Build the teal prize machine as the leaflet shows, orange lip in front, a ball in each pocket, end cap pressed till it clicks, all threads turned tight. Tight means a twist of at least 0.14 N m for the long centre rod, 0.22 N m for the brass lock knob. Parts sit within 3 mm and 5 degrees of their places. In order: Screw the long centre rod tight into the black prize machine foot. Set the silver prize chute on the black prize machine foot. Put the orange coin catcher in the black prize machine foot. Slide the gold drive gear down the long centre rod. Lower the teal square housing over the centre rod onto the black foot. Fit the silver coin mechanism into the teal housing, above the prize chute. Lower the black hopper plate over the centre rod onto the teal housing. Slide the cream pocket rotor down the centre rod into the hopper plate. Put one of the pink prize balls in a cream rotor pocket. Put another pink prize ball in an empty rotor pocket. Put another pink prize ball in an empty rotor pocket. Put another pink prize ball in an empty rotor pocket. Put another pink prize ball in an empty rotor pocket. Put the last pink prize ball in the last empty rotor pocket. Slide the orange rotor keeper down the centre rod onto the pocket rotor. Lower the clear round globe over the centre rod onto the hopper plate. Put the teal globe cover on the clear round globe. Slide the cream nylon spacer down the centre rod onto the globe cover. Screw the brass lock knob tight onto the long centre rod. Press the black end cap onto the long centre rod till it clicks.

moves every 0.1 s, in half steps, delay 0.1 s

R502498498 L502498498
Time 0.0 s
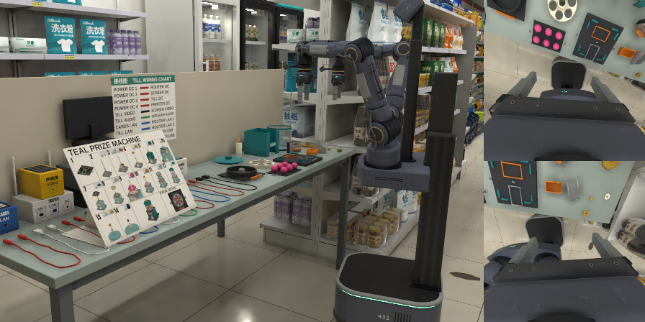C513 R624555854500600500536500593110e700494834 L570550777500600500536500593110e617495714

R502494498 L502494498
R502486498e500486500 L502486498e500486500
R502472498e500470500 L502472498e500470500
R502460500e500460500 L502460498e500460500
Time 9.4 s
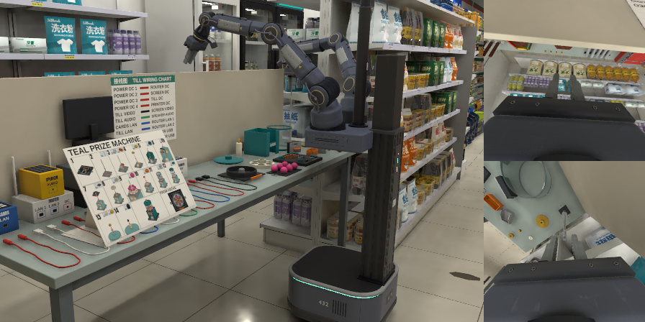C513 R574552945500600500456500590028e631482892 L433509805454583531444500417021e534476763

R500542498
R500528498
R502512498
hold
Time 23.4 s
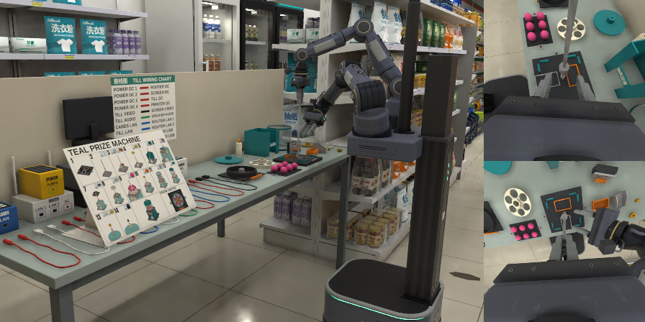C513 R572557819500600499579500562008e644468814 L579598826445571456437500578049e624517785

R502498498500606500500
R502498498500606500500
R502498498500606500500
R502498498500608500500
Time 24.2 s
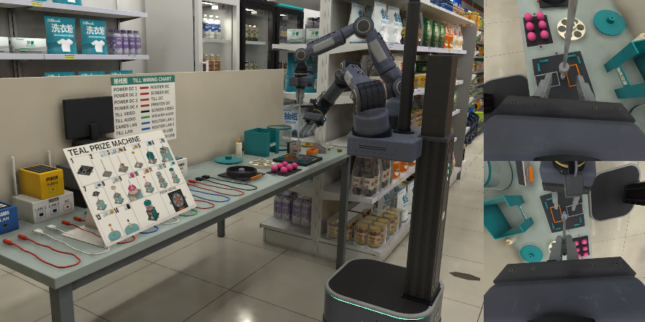C513 R571557819499600499561500421008e642466802 L579598826445571456437500578049e624517785

R504498498500608498500
R504498498500598498500
R504498498500562500500e488502470
R504498496500524500512
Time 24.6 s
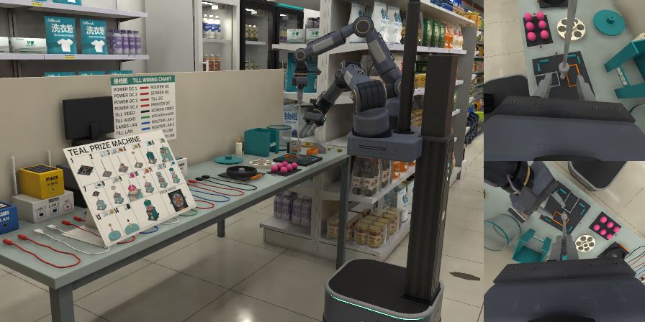C513 R571557819499600500492500400008e640466796 L579598826445571456437500578049e624517785

hold
hold
hold
hold
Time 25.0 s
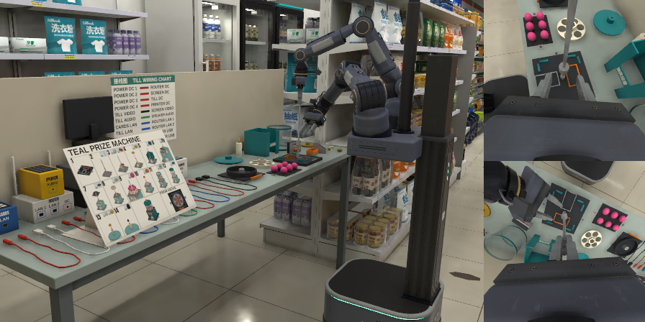C513 R572557819499600500487500401018e640466795 L579598826445571456437500578049e625516785

R500500498
hold
hold
hold
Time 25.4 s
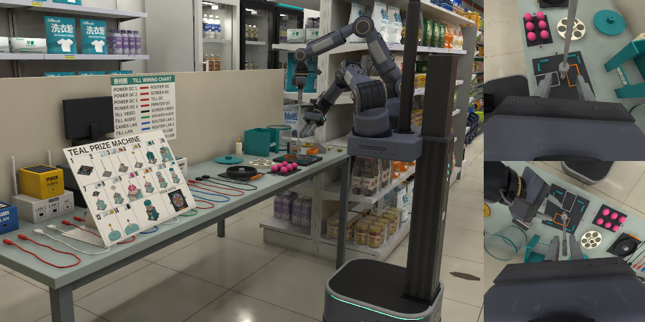C513 R572557819499600500487500401020e640466795 L579598826445571456437500578049e624517785

R500498496502452500500
R500498496502406500500
R502498498500392500500
R502498498500392498500
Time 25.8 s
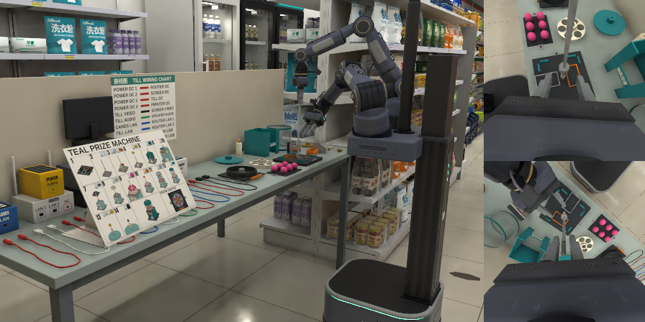C513 R572557819499600500531500405020e641466800 L579598826445571456437500578049e624517785

R502498498500390500500
R500498498500388500500
R500500498500390500500
R500500498500388500500
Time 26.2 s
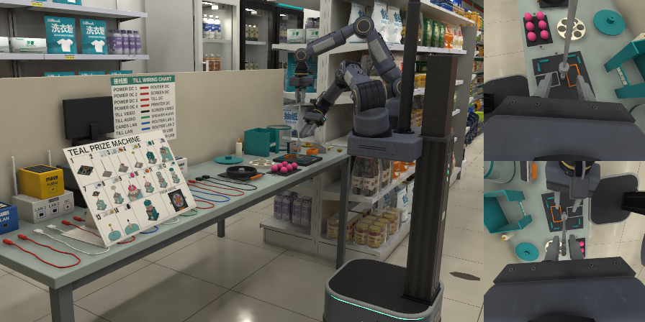C513 R572557819500600500591500459020e642467807 L579598826445571456437500578049e624517785

R502498498500388500500
R502498496500390500500
R502498496500390500500
R500498498500388500500
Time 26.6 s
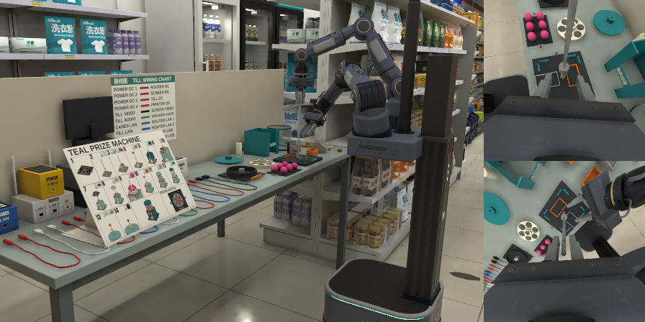C513 R572557819500600499592500540020e644468813 L579598826445571456437500578049e624517785

R500498498500388500500
R500500498502388500500
R502500498502392500500
R502498496500390500500
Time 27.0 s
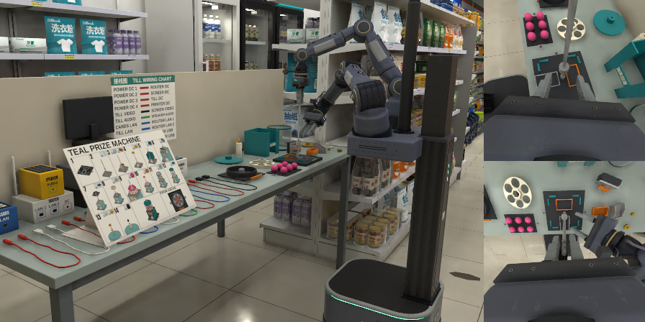C513 R572557819500600500532500595020e645470819 L579598826445571456437500578049e624517785

R500498496500390500500
R500498498500388500500
R500500498500388500500
R500500498500390500500
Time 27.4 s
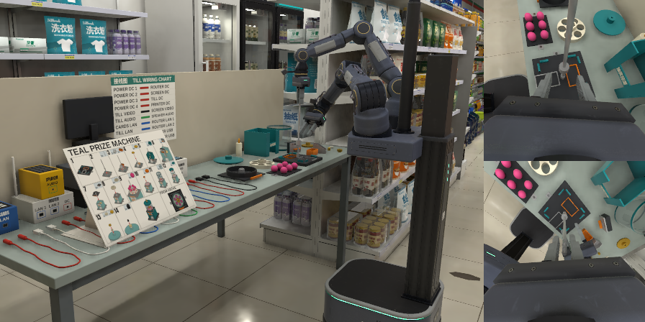C513 R572557820500600500452500588020e645472824 L579598826445571456437500578049e624517785

R500498496502388500500
R500498496502390500500e500518530
R502500496500388500500
R502500498500388500500
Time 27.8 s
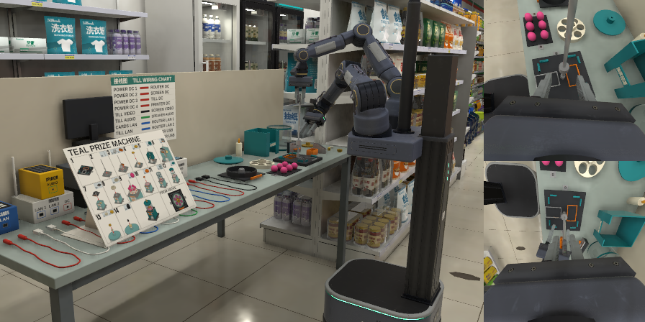C513 R572557819500600500403500523020e646476830 L579598826445571456437500578049e624516785

R500498498500390500500
R500498496500390500500
R500500496500390500500
R502500496502388500500
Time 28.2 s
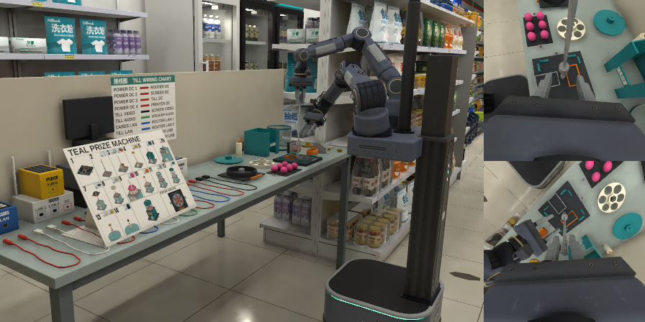C513 R572557819500600500417500445020e646479835 L579598826445571456437500578049e624516785

R502498498500388500500
R500498496500394500500
R500498498500436500500
R500498496500476500500
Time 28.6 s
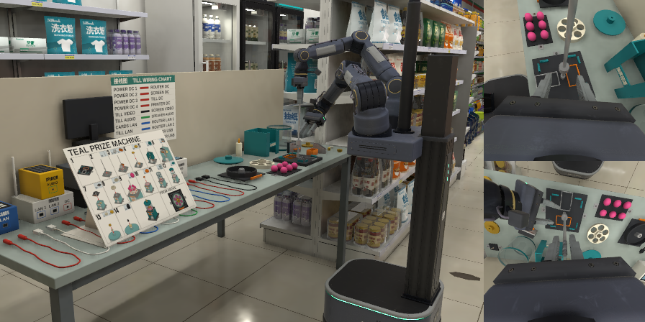C513 R572557819500600500479500402020e646482839 L579598826445571456437500578049e624516785

hold
R500500498500502500481
hold
hold
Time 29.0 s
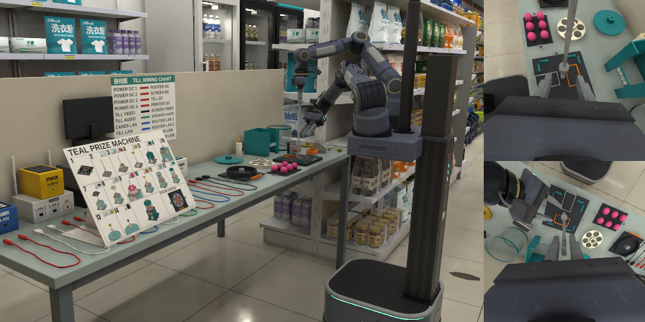C513 R572557819500600500483500401020e646483839 L579598826445571456437500578049e624516785

hold
hold
hold
hold
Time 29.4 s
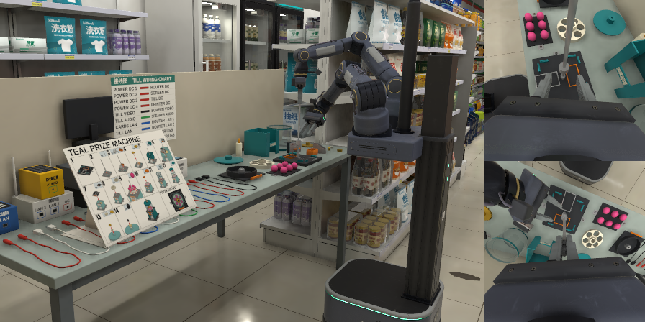C513 R572558819500600500483500401007e646483839 L579598826445571456437500578049e624516785

hold
R502498496500546500500
R502498496500592500500
R502498496500610500500
R502498498500608500500
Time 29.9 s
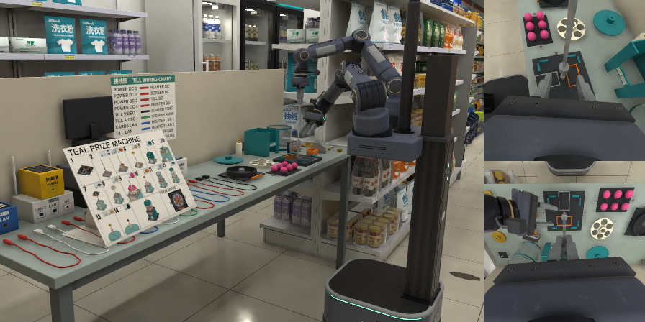C513 R572558819500600500435500424007e646480836 L579598826445571456437500578049e624516785

R502498498502612500500e498488480
R502498498502612500500
R502498498500612500500
R502498498500610500500
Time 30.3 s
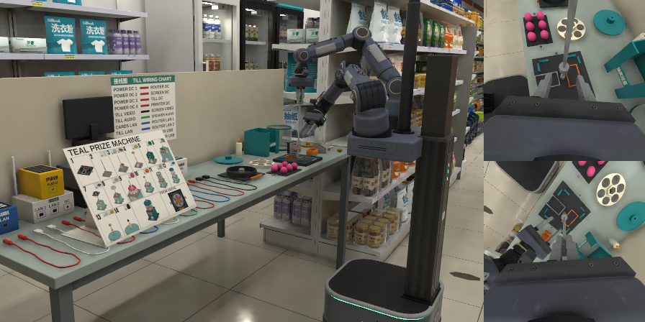C513 R572558819500600500400500497007e646476831 L579598826445571456437500578049e624517785

R502498498500612500500
R502498498502610500500
R502498498502612500500
R502498498500612500500
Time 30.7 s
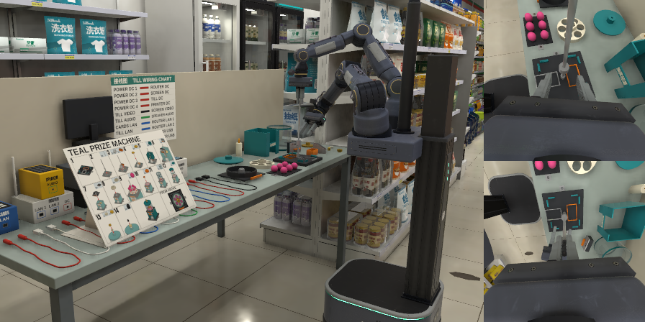C513 R572558819500600500431500572007e646473826 L579598826445571456437500578049e625517785

R502498498500612500500
R502498498500610498500
R502498498500610498500
R504498496500612498500
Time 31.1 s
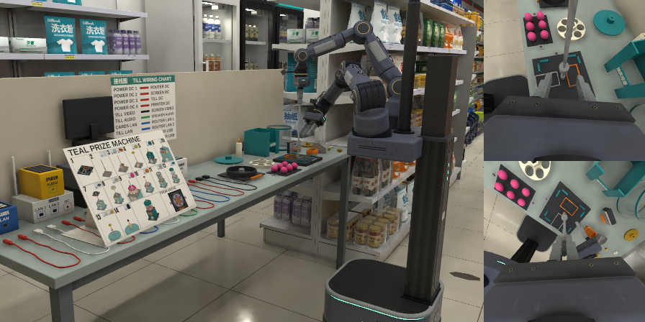C513 R572558819500600500507500600007e645470820 L579598826445571456437500578049e625517785

R504498496500612498500
R502498496500610498500
R502498496500610500500
R502498496500612500500
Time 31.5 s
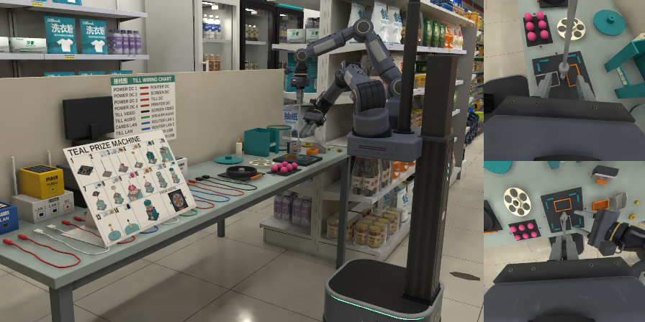C513 R572558819500600500579500562007e644468814 L579598826445571456437500578049e625517785

R502498496500612500500
R502498496500612500500
R502498496500610500500
R502498496500612500500
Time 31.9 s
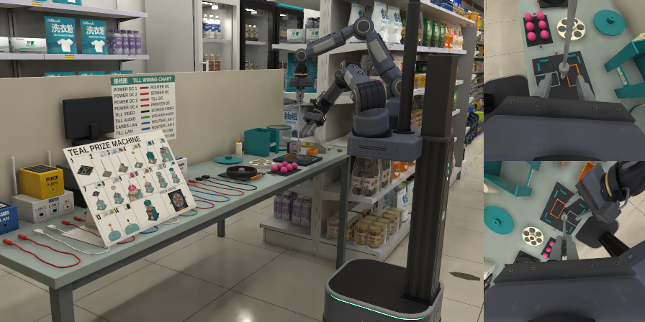C513 R572558819500600500598500483007e643467808 L579598826445571456437500578049e625517785

R502498496500610500500e492498478
R502498496500610500500
R502498496500612500500
R502498496500610500500
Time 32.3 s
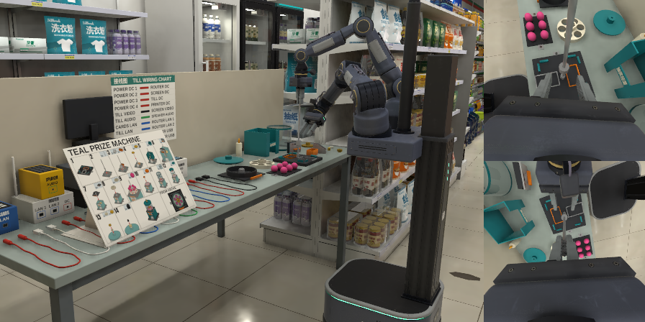C513 R572558819500600500553500415007e641466802 L579598826445571456437500578049e624517785

R502498496500610500500
R502498496500604500500
R502498498500566500500e488504470
R502496498500524500512
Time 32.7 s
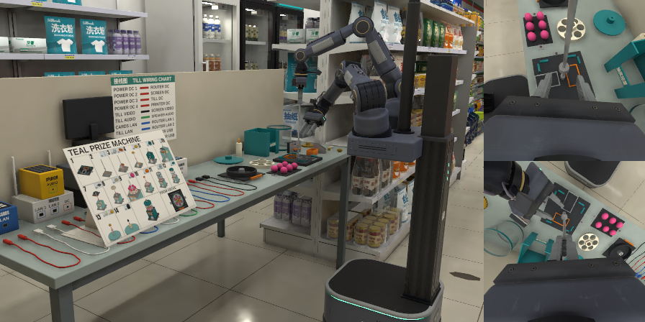C513 R572558819499600500488500401007e639466794 L579598826445571456437500578049e624517785

hold
hold
hold
hold
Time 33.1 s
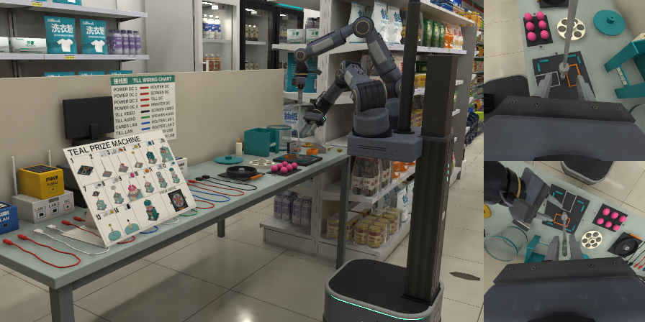C513 R572557819499600500486500401019e639466794 L579598826445571456437500578049e625517785

hold
R500500496500454500500
R500500496500408500500
R500498498500390500500
R500498498500390500500
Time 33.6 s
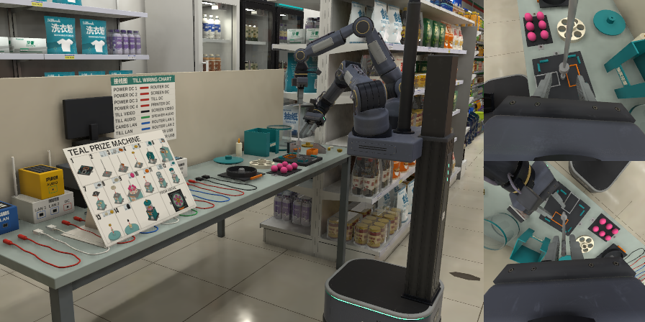C513 R572558819500600499529500404019e640466799 L579598826445571456437500578049e624517785

R502498498500388500500
R502498498500390500500
R500498498500386500500
R500498498500386500500
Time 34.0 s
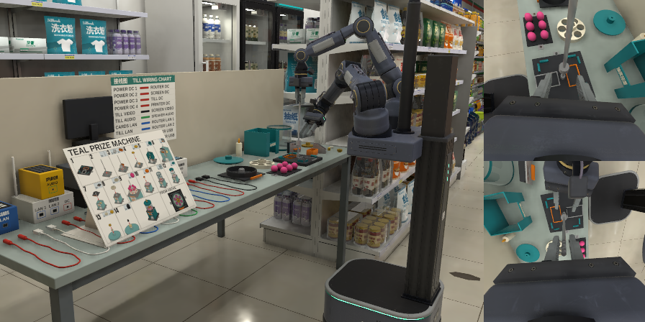C513 R572558819500600499590500457019e642467806 L579598826445571456437500578049e624517785

R502500496500392500500
R502500496500388500500
R500498496500388500500
R500498498500392500500
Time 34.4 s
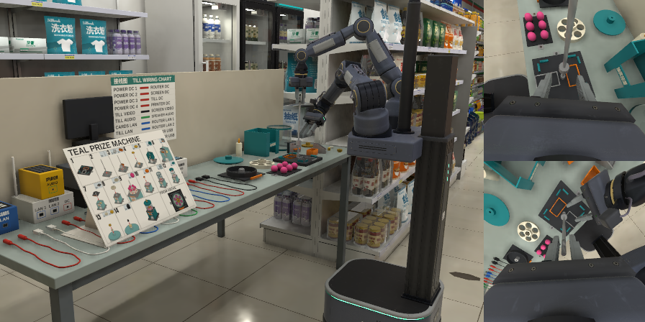C513 R572558819500600499592500539019e643468812 L579598826445571456437500578049e624517785

R500498498500390500500
R502498498500390500500
R502498498500388500500
R502500496500388500500
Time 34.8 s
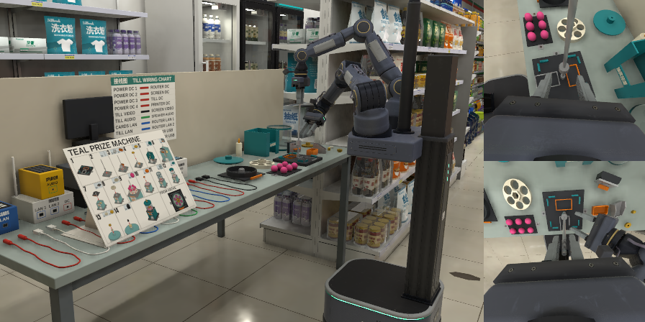C513 R572558819500600500535500594019e645470818 L579598826445571456437500578049e624517785

R500500496500388500500
R500498498500390500500
R500498498500388500500
R500498496500386500500
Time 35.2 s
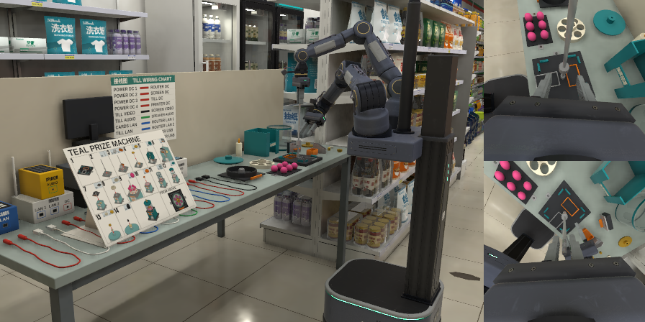C513 R572558819500600500454500589019e645472824 L579598826445571456437500578049e624517785

R500498496502390500500
R500500498502390500500
R502500496500390500500
R502500496500390500500
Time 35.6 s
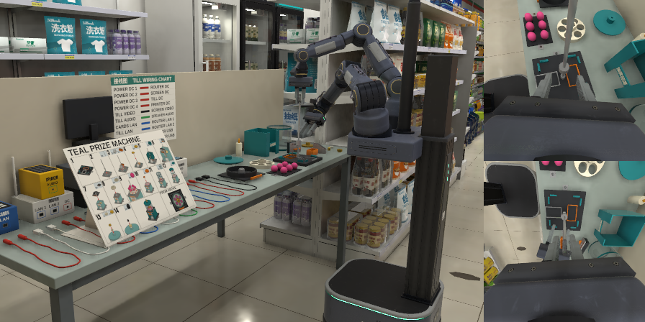C513 R572558819500600501403500526019e646475828 L579598826445571456437500578049e624517785

R500498498500388500500e500520532
R500498498500388500500
R500498498500388500500
R500500496500390500500
